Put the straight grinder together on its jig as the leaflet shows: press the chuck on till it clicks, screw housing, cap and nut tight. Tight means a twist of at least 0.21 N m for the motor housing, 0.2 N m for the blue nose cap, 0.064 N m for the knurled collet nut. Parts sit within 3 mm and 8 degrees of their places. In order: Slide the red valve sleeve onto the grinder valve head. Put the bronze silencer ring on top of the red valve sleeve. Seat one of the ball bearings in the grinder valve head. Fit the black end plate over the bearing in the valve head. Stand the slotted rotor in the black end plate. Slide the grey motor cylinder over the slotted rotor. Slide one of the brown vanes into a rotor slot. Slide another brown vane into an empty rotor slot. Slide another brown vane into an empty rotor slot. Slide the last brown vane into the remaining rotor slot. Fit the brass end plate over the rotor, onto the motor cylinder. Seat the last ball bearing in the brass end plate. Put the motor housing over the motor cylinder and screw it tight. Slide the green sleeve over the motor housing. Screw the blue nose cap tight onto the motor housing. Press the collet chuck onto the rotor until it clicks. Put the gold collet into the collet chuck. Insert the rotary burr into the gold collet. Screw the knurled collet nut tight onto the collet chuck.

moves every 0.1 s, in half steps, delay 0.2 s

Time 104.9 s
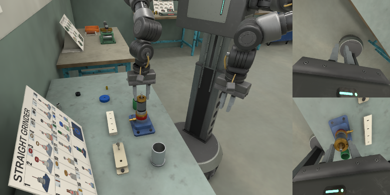C534 R496616418500600500402500480043e490517473 L579611395500600500428500570018e626511370

hold
hold
R500500502500500500510
hold
hold
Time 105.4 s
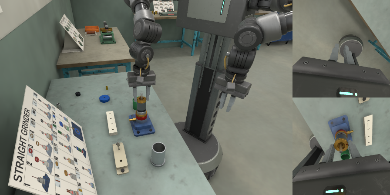C534 R496617418500600500402500480043e490518473 L579611395500600500428500570018e626511370

hold
R500496500
R500472500
R500442500
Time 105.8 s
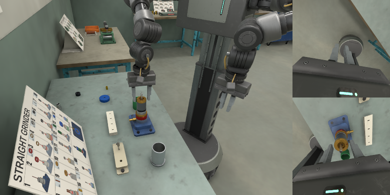C534 R496617418500600500402500480053e490518473 L579611395500600500428500570018e626511370

R498414506
R497404518500504500485
R488428551500512500500
R479464588500520500500
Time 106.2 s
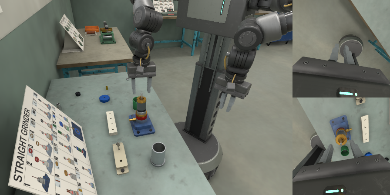C534 R496602419500600499402500481053e487507475 L579611394500600500428500570018e626511370

R471510613500526500500
R470540621502528498500
R472558625502530498500
R472558623502530500500
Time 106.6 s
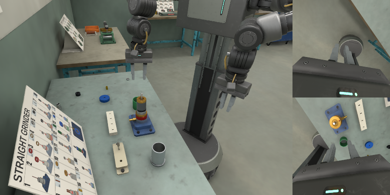C534 R491601439500600499400500497038e470504490 L579611395500600500428500570018e626511370

R474558620500528500500
R474558622502528500500e441536587
R474556620502528500500e449536586
R472556621502530500500e455538590
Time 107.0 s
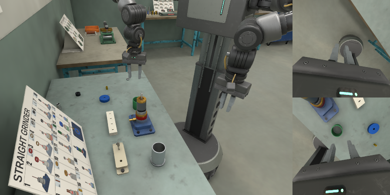C534 R485613463500600499402500518038e456512508 L579611394500600500428500570018e626511370

R472558621500530500500e458542600
R472558623500530500500e462542607
R472558623500528500500e469542613
R472556623500528500500e476544622
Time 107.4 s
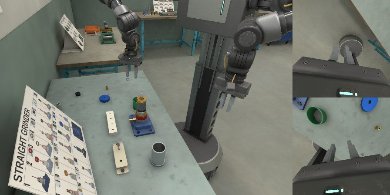C534 R480625488500600500407500538038e448521527 L579611394500600500428500570018e626511370

R472556621500528500500e487556633
R472556621500528500500e495548639
R471556619500528500500e505536632
R473552613500526500500
